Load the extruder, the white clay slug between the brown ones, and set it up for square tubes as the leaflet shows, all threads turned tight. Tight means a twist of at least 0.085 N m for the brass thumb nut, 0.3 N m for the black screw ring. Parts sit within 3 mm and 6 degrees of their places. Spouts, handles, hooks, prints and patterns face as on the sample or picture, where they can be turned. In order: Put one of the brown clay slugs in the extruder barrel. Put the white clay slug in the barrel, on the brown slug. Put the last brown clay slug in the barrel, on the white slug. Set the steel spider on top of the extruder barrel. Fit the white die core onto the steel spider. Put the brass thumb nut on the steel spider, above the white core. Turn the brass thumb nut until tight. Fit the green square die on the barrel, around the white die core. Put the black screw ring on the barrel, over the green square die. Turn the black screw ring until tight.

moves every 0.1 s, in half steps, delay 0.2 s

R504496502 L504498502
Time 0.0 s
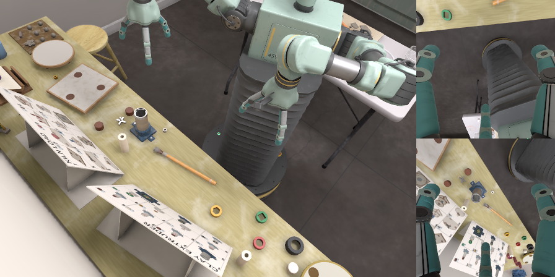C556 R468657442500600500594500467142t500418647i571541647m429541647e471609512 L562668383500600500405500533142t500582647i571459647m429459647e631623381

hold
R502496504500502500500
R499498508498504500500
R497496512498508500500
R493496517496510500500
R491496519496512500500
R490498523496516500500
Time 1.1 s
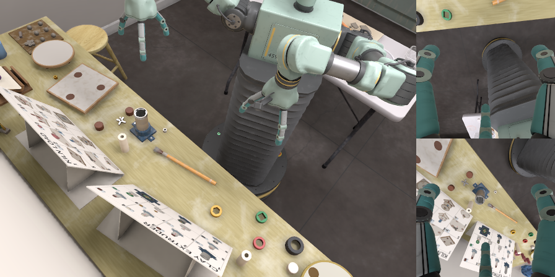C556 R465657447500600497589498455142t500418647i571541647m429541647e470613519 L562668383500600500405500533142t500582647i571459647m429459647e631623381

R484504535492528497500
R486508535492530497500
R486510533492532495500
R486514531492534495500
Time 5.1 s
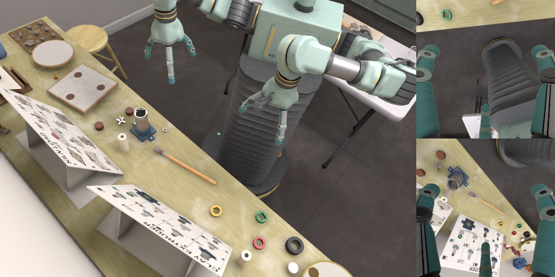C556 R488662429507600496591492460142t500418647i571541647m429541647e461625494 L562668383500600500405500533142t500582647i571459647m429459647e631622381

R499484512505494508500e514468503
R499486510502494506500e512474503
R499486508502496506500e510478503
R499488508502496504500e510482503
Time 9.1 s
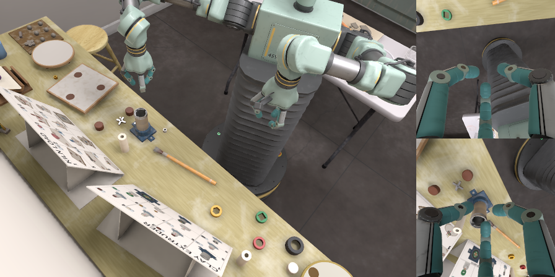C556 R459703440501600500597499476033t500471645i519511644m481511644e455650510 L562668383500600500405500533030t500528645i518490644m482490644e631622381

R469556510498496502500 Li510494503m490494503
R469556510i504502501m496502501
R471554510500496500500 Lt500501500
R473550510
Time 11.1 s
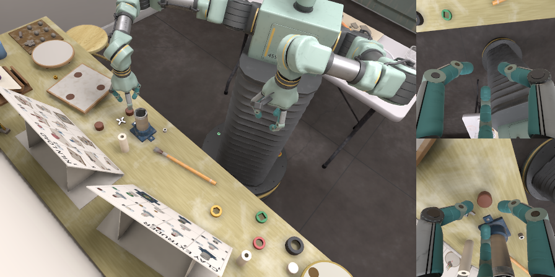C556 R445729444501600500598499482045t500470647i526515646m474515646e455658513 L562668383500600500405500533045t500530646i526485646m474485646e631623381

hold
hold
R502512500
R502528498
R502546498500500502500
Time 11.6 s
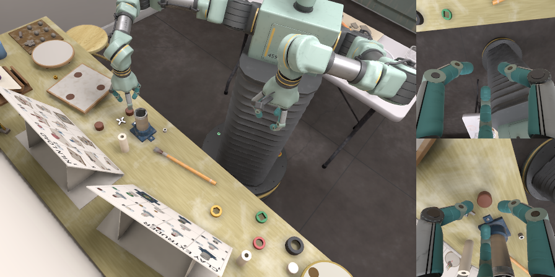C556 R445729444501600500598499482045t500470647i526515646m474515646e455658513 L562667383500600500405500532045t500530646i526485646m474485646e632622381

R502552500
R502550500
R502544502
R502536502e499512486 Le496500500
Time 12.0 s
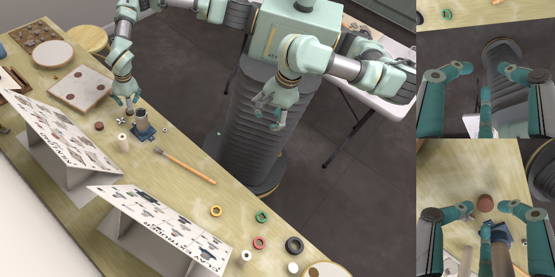C556 R445736443500600500598500482045t500470647i526515646m474515646e454659511 L562667383500600500405500532045t500530646i526485646m474485646e632622381

R502530502
R502522502
R502514500
R502506502
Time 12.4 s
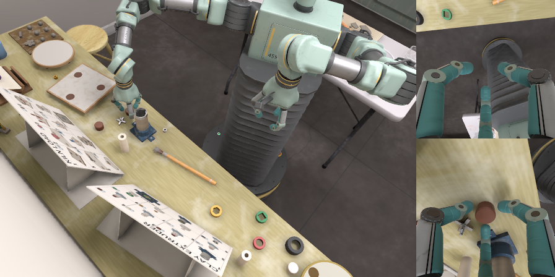C556 R445744443500600500598500482045t500470647i526515646m474515646e454661509 L562667383500600500405500533045t500530646i526485646m474485646e632622381

hold
Ri500501501
Rm499501501
hold
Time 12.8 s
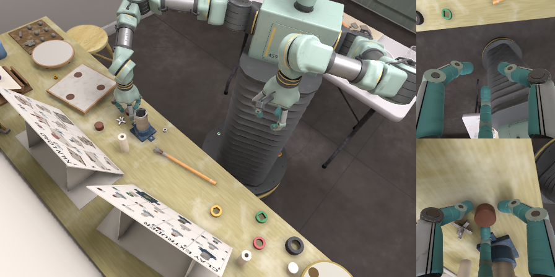C556 R445745443500600500598500482045t500469646i526515646m474515646e454661509 L563667384500600500405500533045t500530646i526485646m474485646e632622381

R502504502
R502496502
R502488502t500504500i497499501m503499501
R502484502t500505500i496498500m504498500
R502480502t500505500i495498500m505497500
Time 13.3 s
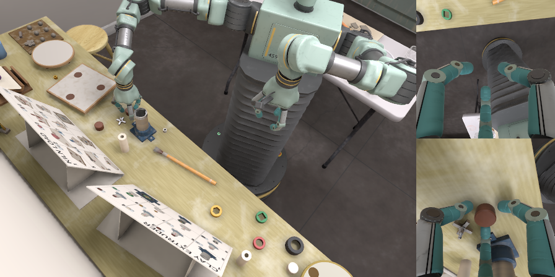C556 R445745443500600500598500482044t500469647i526515646m474515646e454661509 L562667383500600500405500533045t500530646i526485646m474485646e631622381

Rt500505500i495497500m505497500
Rt500505500i496497500m505497500
Rt500505500i495497500m505497500
Rt500501500i499499500m501499500
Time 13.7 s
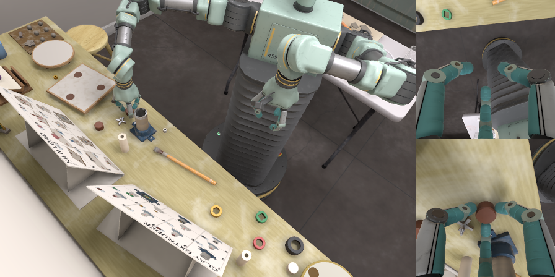C556 R445743443500600500598500482032t500476647i521512647m480512647e454661510 L562667383500600500405500532045t500530646i526485646m474485646e632622381

Rt500503498i494497497m505497497
R502494502t500504498i493496497m506496497
R502476502
R504452502i495497498m506497498
R504418500
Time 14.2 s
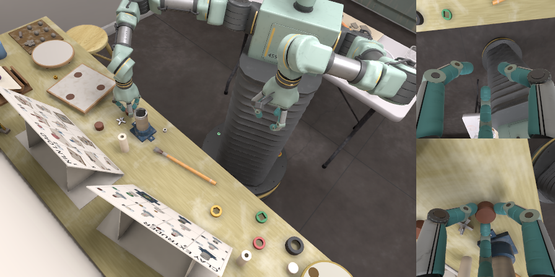C556 R445742443500600500598500482029t500477647i520511647m481511647e454661510 L562667383500600500405500532045t500530646i526485646m474485646e632622381

R506394500
R506374496
R510370493
R513378487
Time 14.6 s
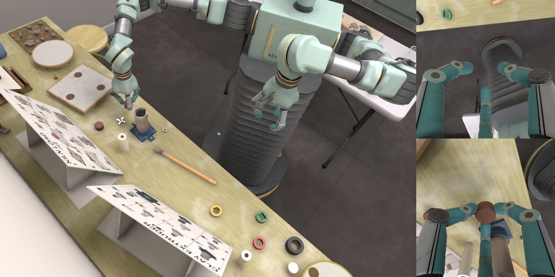C556 R445726443500600500598500482029t500477647i520511647m481511647e455659513 L562667383500600500405500533045t500530646i526485646m474485646e632622381

R519392483
R522412474
R528434466
R539462451e498464446
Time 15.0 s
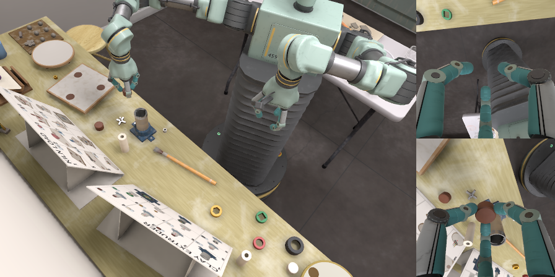C556 R448707440500600500598500482029t500477647i520511647m481511647e454655510 L562667383500600500405500532045t500530646i526485646m474485646e632622381

R550486438
R555502432
R555510432
R546510445
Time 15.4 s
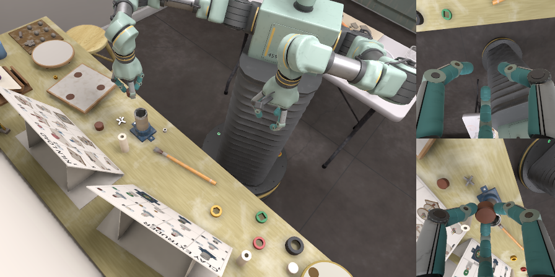C556 R455703430500600500598500482029t500477647i520511647m481511647e454649500 L562667383500600500405500532045t500530646i526485646m474485646e632622381

R533508460
R519502481
R510498493
hold
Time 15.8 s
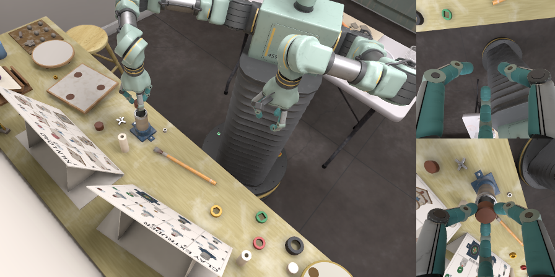C556 R461705422500600500598500482029t500477647i520511647m481511647e455648492 L562667383500600500405500532045t500530646i526485646m474485646e632622381

hold
hold
R502512500
R502528498
R502540498
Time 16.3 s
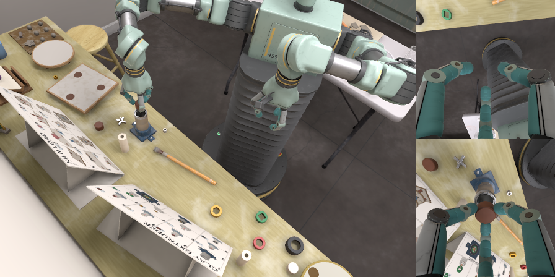C556 R461705421500600500598500482029t500477647i520511647m481511647e455648492 L562667383500600500405500533045t500530646i526485646m474485646e632622381

R502538498
R504530500
R504520502
R504510502
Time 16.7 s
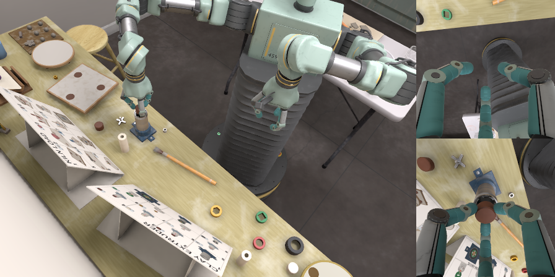C556 R461711421500600500598500482029t500477647i520511647m481511647e454650491 L562667383500600500405500532045t500530646i526485646m474485646e632622381

Ri495496498m505497498
hold
R502496502
hold
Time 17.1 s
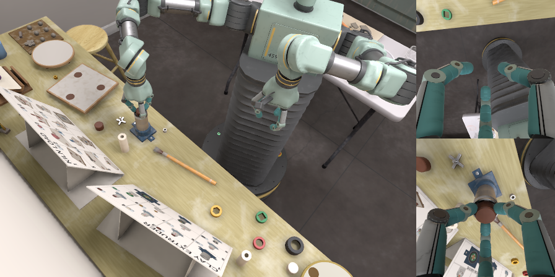C556 R461714421500600500598500482029t500477647i520511647m481511647e454651491 L562667383500600500405500533045t500530646i526485646m474485646e632622381

Ri496497498m504498498
Rt500501500i499499500m501499500
Rt500499500i501500500m499500500
Rt500498500i502501500m498501500
Rt500497500i503502500m497502500
Rt500497500i503502500m497502500
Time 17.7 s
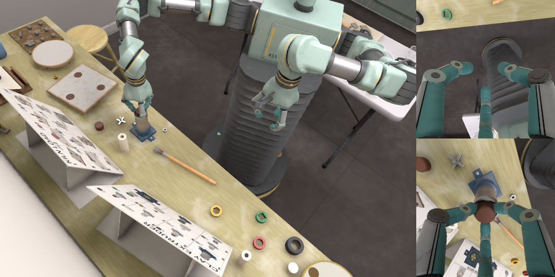C556 R461714421500600500598500482032t500476647i521511647m480511647e454651491 L562667383500600500405500532045t500530646i526485646m474485646e632622381

Rm497502500
hold
hold
hold
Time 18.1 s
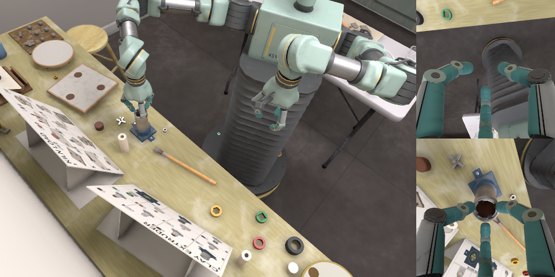C556 R461714421500600500598500482039t500472647i524513647m476513647e454651491 L562667383500600500405500533045t500530646i526485646m474485646e632622381

hold
R502484502
R502470502t500497500i502502500m498502500
R502456502
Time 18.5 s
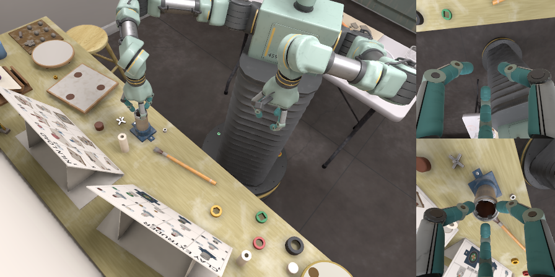C556 R461714421500600500598500482039t500472647i524513647m476513647e454651491 L562667383500600500405500533045t500530646i526485646m474485646e632622381

R504452502
R504458502
R504466500
R502480502
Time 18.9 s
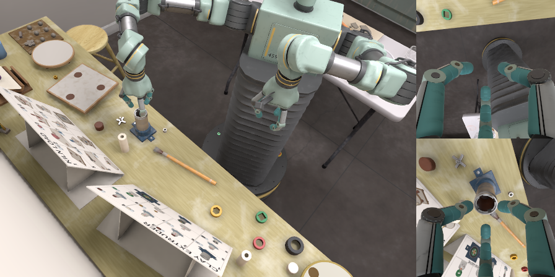C556 R461707421500600500598500482045t500469647i526515647m474515647e454649491 L562667383500600500405500533045t500530646i526485646m474485646e632622381

hold
hold
hold
hold
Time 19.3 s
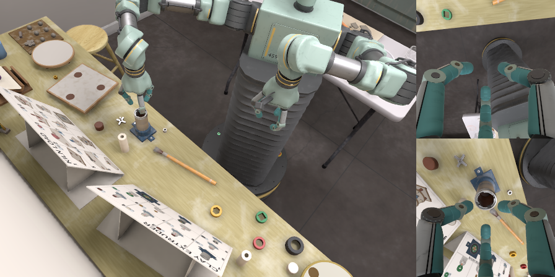C556 R461705421500600500598500482045t500469647i526515647m474515647e455648491 L562667383500600500405500532045t500530646i526485646m474485646e632622381

B502496496
B507486483
B514471466
B520458451
B522452444
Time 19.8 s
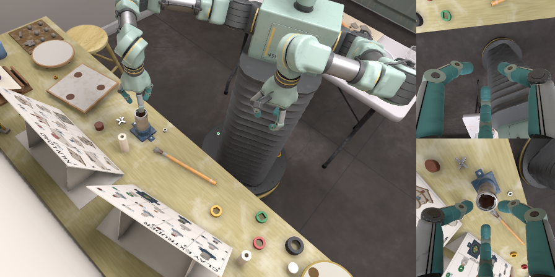C556 R457704424499600500598501479045t500469647i526515647m474515647e449648497 L558667384499600500406499535045t500530646i526485646m474485646e621622379

B522453445
B518461455
R518486503 B512475471
B505489486
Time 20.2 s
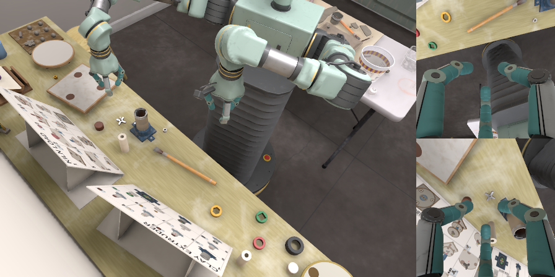C556 R425706445501600500594499465045t500469647i526515647m474515647e431648518 L517668390501600500413501549045t500530646i526485646m474485646e584622376

B508490485
B517480471
B527466453
R466520504500500496500 B532458444
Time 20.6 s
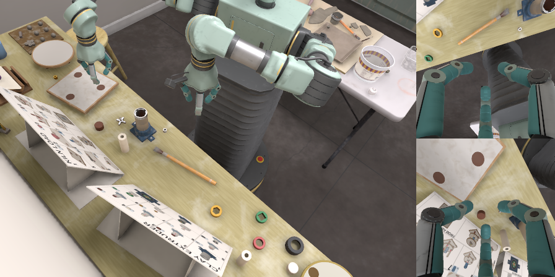C556 R420703454498600500592501460045t500469647i526515647m474515647e426648525 L510666393499600500416499554045t500530646i526485646m474485646e571622374

R470516508 B533457444
B528464453
B518477469
B507491487
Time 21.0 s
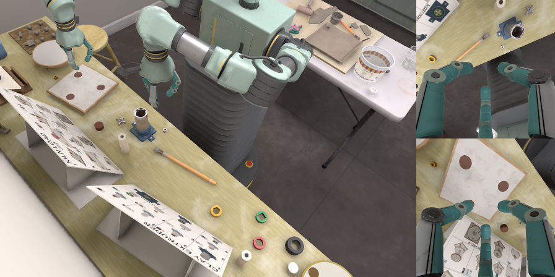C556 R390707475501600500584499446045t500469647i526515647m474515647e413648545 L469669402502600500425501566045t500530646i526485646m474485646e532622375

hold
hold
hold
hold
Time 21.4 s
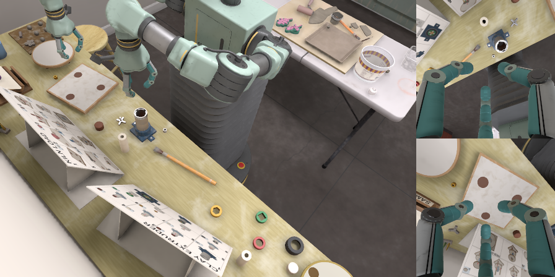C556 R390703481499600500583501444045t500469647i526515647m474515647e411648548 L467667405499600500427500569045t500530646i526485646m474485646e529622374

hold
hold
hold
hold
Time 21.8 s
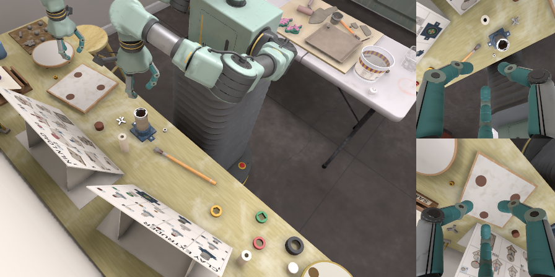C556 R387706481500600500582500443045t500469647i526515647m474515647e411648548 L464668406501600500427501569045t500530646i526485646m474485646e527622375

hold
hold
hold
L515506489
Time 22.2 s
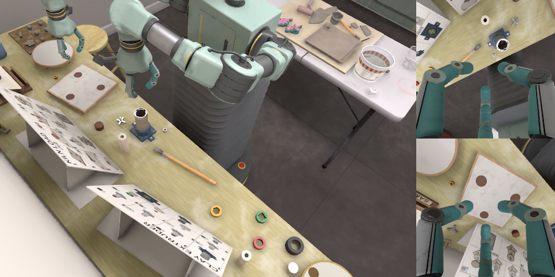C556 R389704481499600500583500443045t500469647i526515647m474515647e411648548 L466667405500600500427500568045t500530646i526485646m474485646e527622375

L534512474
R506494500 L563522450500498500500
L582530434
L595536423500498500500
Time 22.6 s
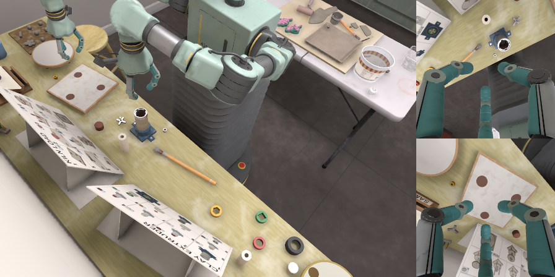C556 R388705481500600500582500443045t500469647i526515647m474515647e411648548 L467668404500600500427500569045t500530646i526485646m474485646e529623373

L599540419500498500500
L599540419
L597540419
L599540419500498500500
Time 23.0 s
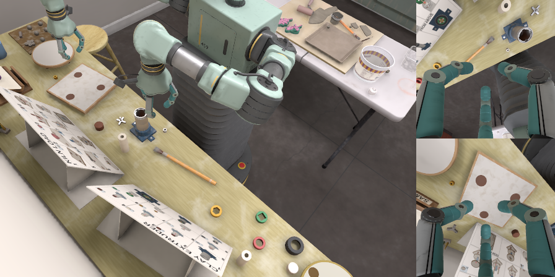C556 R388704481500600500583500443045t500469647i526515647m474515647e411648548 L481674391500600500426500568045t500530646i526485646m474485646e545627363

L600542417
L600542417
L600542417500498498500
L598540417
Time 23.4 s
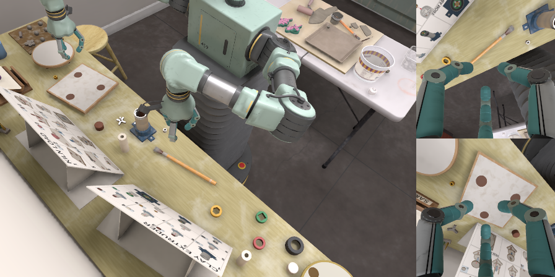C556 R388705481500600500582500443045t500469647i526515647m474515647e411648548 L500683375500600500426500567045t500530646i526485646m474485646e570635355

L598540417
L598540417498498500500
L601540419
L599540419
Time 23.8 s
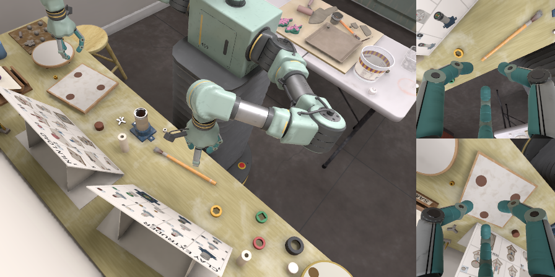C556 R388705481500600500582500443045t500469647i526515647m474515647e411648548 L515689362500600500425500566045t500530646i526485646m474485646e584639354

L598540417500498500500
L598542417
L598542417
L599542419
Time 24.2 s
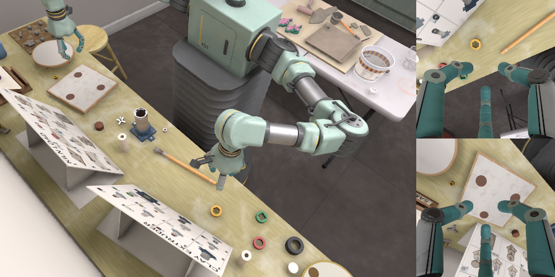C556 R388705481500600500582500443045t500469647i526515647m474515647e411648548 L533698346500600500425500566045t500530646i526485646m474485646e605646357

L599540419498498498500
L599540419
L599540419
L599540419500498500500
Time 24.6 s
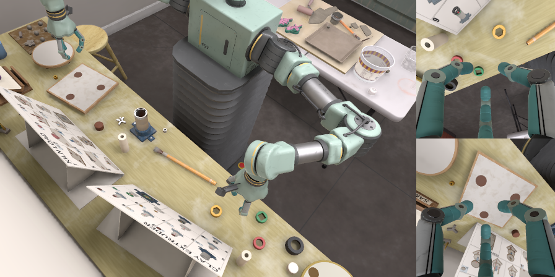C556 R388705481500600500582500443045t500469647i526515647m474515647e411648548 L548705333500600500424500565045t500530646i526485646m474485646e613650360

L597540419
L597542419500498500500
L597544419498498500500
L595546421
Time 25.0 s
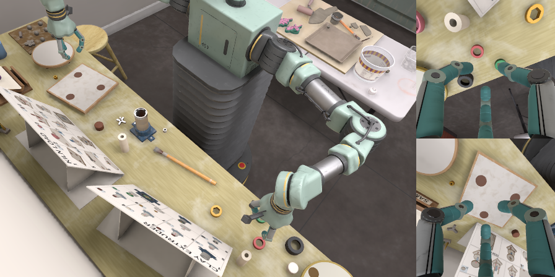C556 R388705481500600500582500443045t500469647i526515647m474515647e411648548 L567713316500600501423500564045t500530646i526485646m474485646e620655363

L589548426498498500500
L578548436
L563546450
L546540465498498498500
